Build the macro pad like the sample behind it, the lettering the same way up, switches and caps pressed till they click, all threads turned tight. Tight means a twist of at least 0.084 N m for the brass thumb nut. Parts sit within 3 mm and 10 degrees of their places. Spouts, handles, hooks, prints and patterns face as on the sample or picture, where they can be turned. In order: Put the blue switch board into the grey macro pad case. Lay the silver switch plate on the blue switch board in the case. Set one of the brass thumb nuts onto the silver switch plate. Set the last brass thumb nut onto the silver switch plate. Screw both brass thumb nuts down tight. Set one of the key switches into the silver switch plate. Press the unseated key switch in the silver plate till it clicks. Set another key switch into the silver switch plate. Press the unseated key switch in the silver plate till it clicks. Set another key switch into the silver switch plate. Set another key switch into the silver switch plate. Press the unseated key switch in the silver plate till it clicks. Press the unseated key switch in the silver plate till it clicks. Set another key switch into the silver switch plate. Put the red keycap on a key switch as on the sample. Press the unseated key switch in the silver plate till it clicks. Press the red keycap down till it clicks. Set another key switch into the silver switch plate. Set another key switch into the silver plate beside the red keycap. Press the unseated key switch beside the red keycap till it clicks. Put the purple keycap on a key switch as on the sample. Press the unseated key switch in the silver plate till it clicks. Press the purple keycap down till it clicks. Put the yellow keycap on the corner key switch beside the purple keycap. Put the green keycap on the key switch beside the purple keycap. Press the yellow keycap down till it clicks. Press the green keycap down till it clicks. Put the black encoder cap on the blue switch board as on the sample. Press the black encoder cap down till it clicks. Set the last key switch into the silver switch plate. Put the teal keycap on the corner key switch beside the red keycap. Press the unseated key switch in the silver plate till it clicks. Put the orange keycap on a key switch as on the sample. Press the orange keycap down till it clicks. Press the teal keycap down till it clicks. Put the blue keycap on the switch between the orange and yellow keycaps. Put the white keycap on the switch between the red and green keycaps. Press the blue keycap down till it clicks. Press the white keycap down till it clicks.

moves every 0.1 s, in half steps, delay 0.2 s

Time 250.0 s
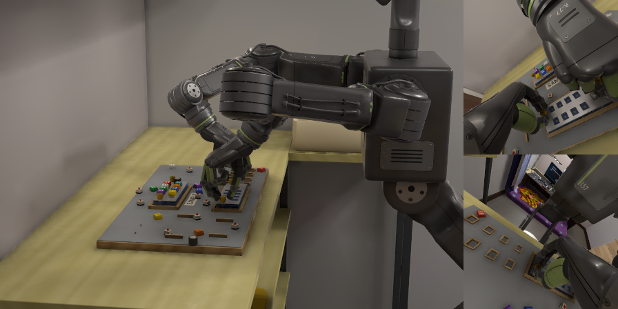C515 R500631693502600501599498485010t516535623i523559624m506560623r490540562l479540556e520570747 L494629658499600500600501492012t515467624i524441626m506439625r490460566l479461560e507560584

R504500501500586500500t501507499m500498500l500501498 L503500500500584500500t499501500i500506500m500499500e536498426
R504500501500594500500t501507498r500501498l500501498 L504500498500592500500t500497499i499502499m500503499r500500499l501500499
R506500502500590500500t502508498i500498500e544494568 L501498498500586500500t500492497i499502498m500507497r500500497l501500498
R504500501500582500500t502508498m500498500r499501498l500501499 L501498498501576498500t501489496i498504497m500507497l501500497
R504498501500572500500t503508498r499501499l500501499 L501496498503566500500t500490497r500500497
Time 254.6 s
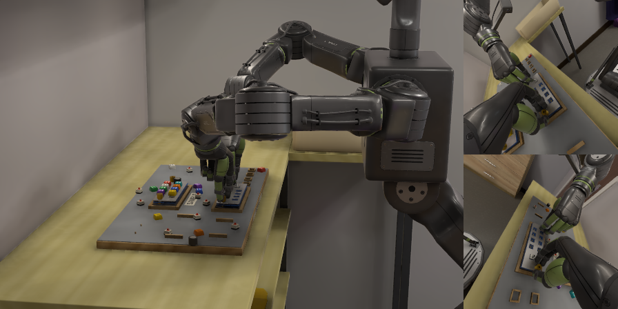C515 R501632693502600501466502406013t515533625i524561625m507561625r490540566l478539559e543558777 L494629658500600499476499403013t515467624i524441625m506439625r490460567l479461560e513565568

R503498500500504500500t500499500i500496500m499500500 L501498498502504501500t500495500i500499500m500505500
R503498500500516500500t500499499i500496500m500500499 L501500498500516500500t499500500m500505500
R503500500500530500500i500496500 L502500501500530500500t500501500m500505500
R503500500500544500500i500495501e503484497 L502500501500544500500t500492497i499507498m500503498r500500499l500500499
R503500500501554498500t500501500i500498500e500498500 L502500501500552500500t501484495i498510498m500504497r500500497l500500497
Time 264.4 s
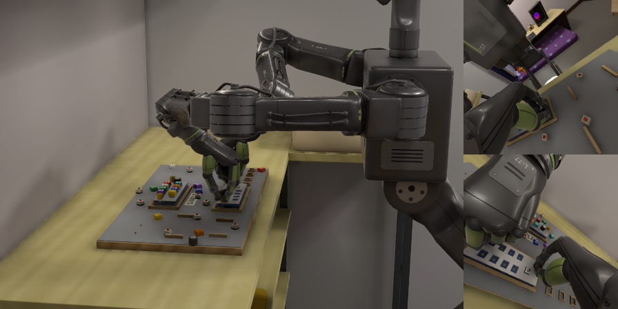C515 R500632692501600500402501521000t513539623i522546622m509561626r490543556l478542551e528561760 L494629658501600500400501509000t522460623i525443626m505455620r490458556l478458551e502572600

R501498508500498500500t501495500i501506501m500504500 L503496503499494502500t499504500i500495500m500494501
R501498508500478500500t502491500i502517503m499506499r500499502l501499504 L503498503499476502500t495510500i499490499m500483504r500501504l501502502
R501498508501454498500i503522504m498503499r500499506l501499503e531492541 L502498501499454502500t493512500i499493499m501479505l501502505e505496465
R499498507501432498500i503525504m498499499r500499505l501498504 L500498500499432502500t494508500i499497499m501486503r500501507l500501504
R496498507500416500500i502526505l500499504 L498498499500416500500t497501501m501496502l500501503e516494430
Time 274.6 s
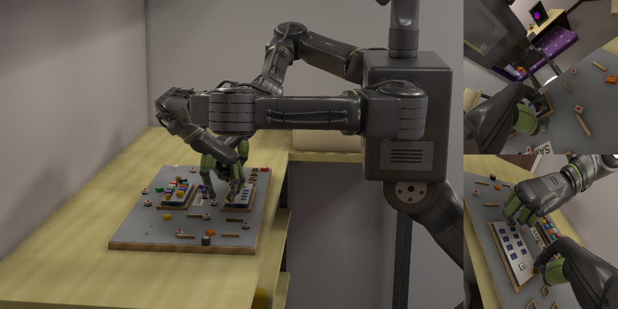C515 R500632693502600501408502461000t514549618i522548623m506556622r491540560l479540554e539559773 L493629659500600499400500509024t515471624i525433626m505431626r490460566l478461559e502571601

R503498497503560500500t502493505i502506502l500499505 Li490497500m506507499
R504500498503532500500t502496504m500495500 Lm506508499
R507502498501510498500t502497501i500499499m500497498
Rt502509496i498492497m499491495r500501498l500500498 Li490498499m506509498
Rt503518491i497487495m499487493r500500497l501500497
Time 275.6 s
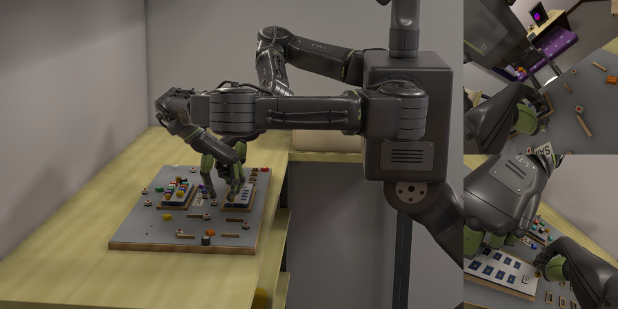C515 R500631692501600500402501522000t515549622i524553625m506552625r490540562l479539556e528560760 L493629659501600499400501509023t515471624i525434626m505433626r490460566l478461559e502571601

Rt502516490i498490495m499490494l500501498 Li490500499m506511497
R502496501t501508495i499494497m500495497r500501497l500501498 L503496500
R500490500t500498500i499499500m501500501r500501497l500501498 L503490500m505511497
R501486498t499491503i500503502m502504503l500501498 L503484500i490501499
R503484500r500501499l500501499 L503482500t500501500i490501499
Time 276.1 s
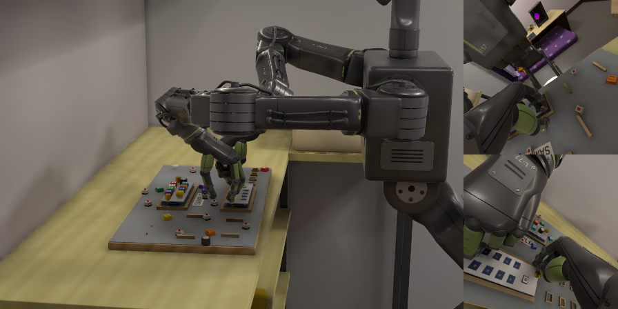C515 R500631692501600500402501522000t515553619i525550624m503548623r490541558l478541553e528560760 L493629659501600499400501509022t515471624i525434626m505433626r490460566l478461559e502571601

R507486501500484500500t498491503i500502501m501505502r500501501l500500501 L506484499500484500500m505512496
R510490501500458500500t498485503i501507501m500510502r500500503 L513490497500458500500
R512496502500434500500t498479503i501512501m500516502r500499508l501498504e543496557 L518494497502434501500i490502499m505512495e514498436
R513498503500418500500t498481501i501512500m500514501r500499505l501498507e555500565 L520498498503418500500i490500499m505511495e517496420
R517498504500412500500t499485501i499507499m501508500e558502562 L523498501504414498500i491499500e522496417
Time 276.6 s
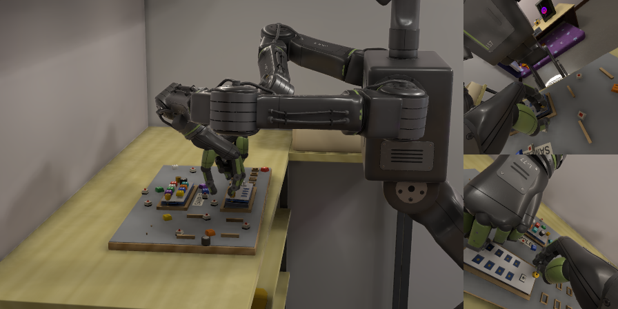C515 R501628692501600500400501507000t515545622i525556626m505553625r490542558l478541552e531559764 L494626658500600498400500495022t515472625i526435625m505434626r490460566l478461559e502570597

R516500506497416500500t500490502r500500502e551498548 L526500503503418500500i490497500e528496419
R510498506497424500500t501497502i499500500m501500500 L520498507503424500500m504505498e528492435
R505498507497432500500t501501501i499499500r500500502l500500501 L514500509501430498500i490493501m504502499e526492447
R501498506499436502500t500503500r500500502 L511502512501436498500i490491501m504500500e523488460
R499498504499440502500t500503500 L507502511500440500500i489492501m504501500
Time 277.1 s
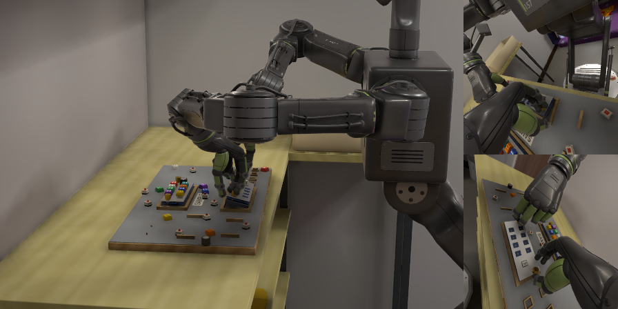C515 R504628692502600501423503436028t514524624i525567626m506567626r490541564l479539559e544557778 L498626656499600499430499428016t515472624i527441624m507442623r490460566l478461559e510568575

R500498503499448502500t501504500m500499499r500499501 L504500508502448501500i489492501m504501500
R502498501500460500500t501504500 L505496509502460501500m505496502
R503500503500474500500t500501500 L503500503500476500500i498501500m500492503
L500500500500490500500i502503500m498492503
R501498498 Li503504499
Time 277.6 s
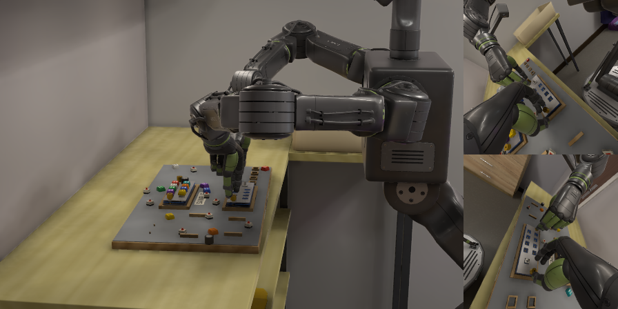C515 R504628693502600501464502407022t515529624i524566626m506565625r490540566l478539560e545559779 L500626658500600500474500403020t515472624i520431626m508443622r490460566l478461559e515564566

hold
Li502501499m499498500
R503498500 Lm499499500
R504498501 L503498500i501500500
R510500506500498500500 L505500507500498500500m501500500
R515504510 L507502511499496502500m501500500
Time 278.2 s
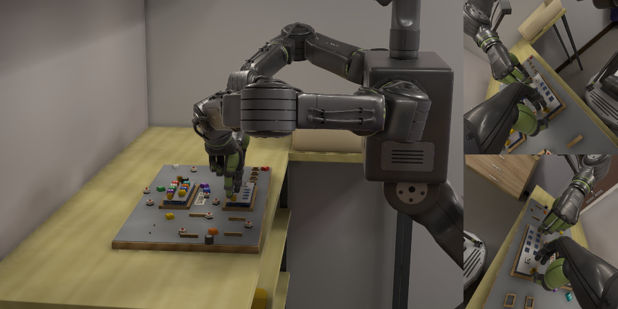C515 R504628693502600501469501405022t515528624i524566626m506565625r490540566l478539560e545560779 L499626658500600500479500402022t515472624i524435625m506435625r490460566l478461559e516563566

R510510506 L505508509i499500500
R506514502t500501500i499497499 L502512504t500499500i499501500m500501500
R501512498502500501500t501507498i499495498m500497499r500500499l501500499 L500512500t500493498i499502499m500503499
R501506498t500505500i500494500m500495500r500501500l501500500 L501506498t500495500i500504500m500505500
Rr500501500 Lt500496500
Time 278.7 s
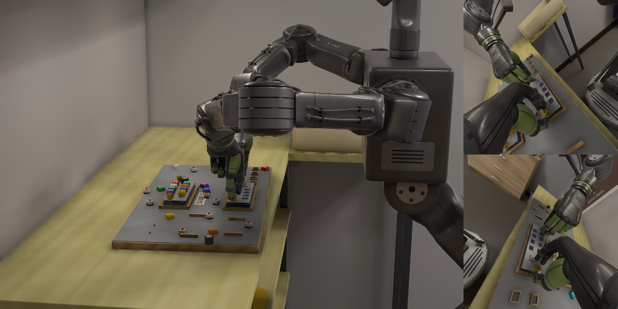C515 R506631695502600501470501405022t515528624i524565626m506565625r490540566l478539560e546561780 L500628659500600499480499402022t515472624i524435625m507435625r490460566l478461559e515564567

R503500500t499501501i500497501m500496501r500500501 L503500500m500504501
Rt500503500i500495500m500495500 Lt500497500i500504500m500505500
Rt500504500i500494500m500495500 Lt500497500i500504500m500505500
Rt500505500i500494500m500500499 Lt500496500i500504500m500506499
Rt500501500m500498499 Lt500496500i500499500m500501500
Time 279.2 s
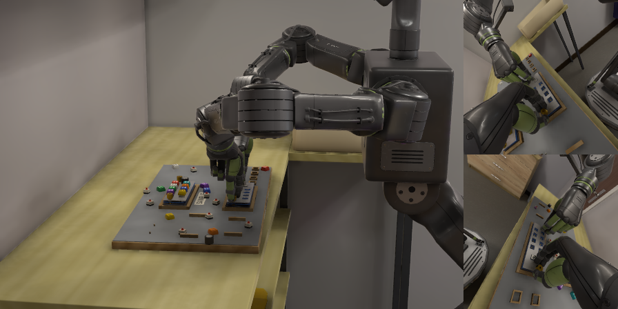C515 R506632694501600501470502405010t515534624i524558626m506560626r490540566l479539560e546561780 L500630659500600499480499402011t515466624i524439625m507441626r490460566l478461559e514564567

Rt501509497i499496498m500494497r500500498l500500499 Lt500497499i499502499m499503499
Rt502517493i498494496m500489495r500500497l500500497 Lt501488496i499507498m499506497r500500498l501500499
Rt501515494m500490496 Lt501485494i498509497m499509495r500500497l501500497
Rt500511496i499499499r500500497l501500497 Lm500508496
Rt499513496i500499500m499490496r500500497 Lt501485495i498509497r500500497l501500497
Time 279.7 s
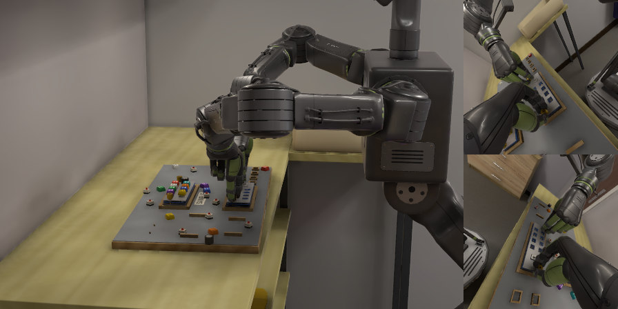C515 R506632695502600501470502405003t516537624i523550624m507559625r490540565l479539558e546561780 L500630659500600499480499402006t515463624i524441625m506444626r490460565l479461559e514564567

R501496498r500500497l500500498 Lr500500497
Rt499513495i500498499m499489495r500500497l500500498 Lt502485494l500499498
R501498498500502500500t499514494i499497499r500500497l500500498 L503496500500504500500r500500497l500500498
R501498498500514500500 L503498500500514500500e495502506
R501498498500528500500t499514495i499497499r500501498l500501498 L503498500500528500500r500499497l500499498
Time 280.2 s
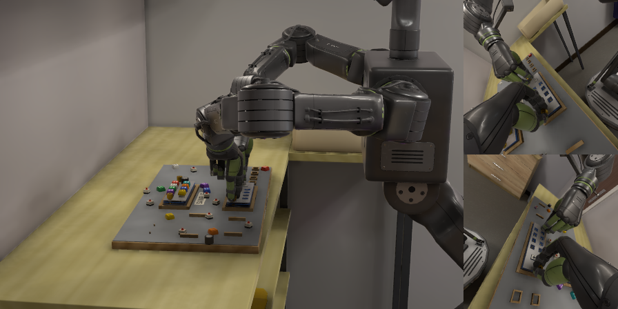C515 R506632694501600501470502405002t516538624i523550624m507559626r491540560l479539555e546561780 L500630659500600499480499402004t515462624i524441625m506446625r490460561l479460555e514564567

R501500498500544500500 L503498500500542500500
R503500500501556498500 L503500500500554500500
R504500498501560498500r499501499l500501499 L503500500500560500500t500485494r499499499l500499499e477518540
R503500500500564500500t501515495i499497499m498487495 L503500500500564500500t500483493i498511496m499507497
R501498498500572500500t503516494m498485494r499501499l500501499 L503498500500568500500t500481492i498512495m499508496r500499499
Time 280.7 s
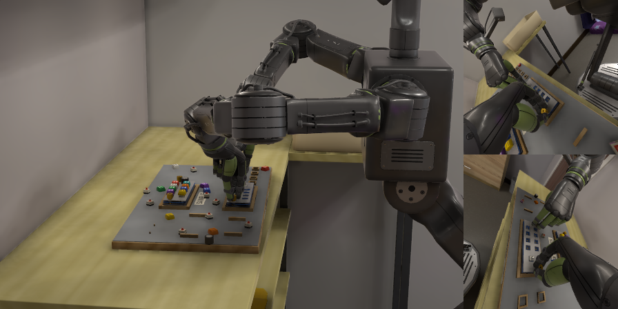C515 R505632694502600501442502419001t515538624i522548623m507560626r491541558l479540552e546557780 L500630659500600500451499413003t516462624i524441625m506446625r490459557l479459552e511568572

R500500500500578500500t504518493i499497499m498483493r500501499 L503498500499576502500t501480492m499509496r500499499e473510566
R500500500502586501500t505519492i500497498m499482491 L503500500499582502500m500508496
R500500500500588500500t506519492i500498499r500501499e440500437 L503498500500584500500r500499499e481500576
R500500497500576500500t506519492m499482491 L503498500500574500500
R500498497501556498500i500503501m498483492 L504498498499554502500
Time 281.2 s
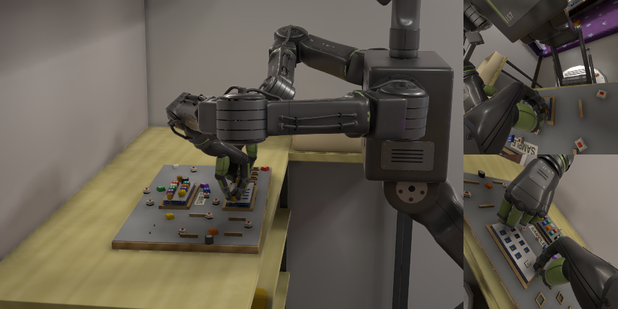C515 R505632694501600501403501475000t512539623i521545622m506560626r490542556l478541551e538561773 L500630660499600500407499464002t516462624i524442625m505448624r490458556l478458551e504572587

R500498500501530498500i501504502m498481491 L503498497499528502500t497479492i498512496m500505498
hold
R502498501
hold
Rt504513496i501503502m499486494 Lt500486495i498509497m500502499
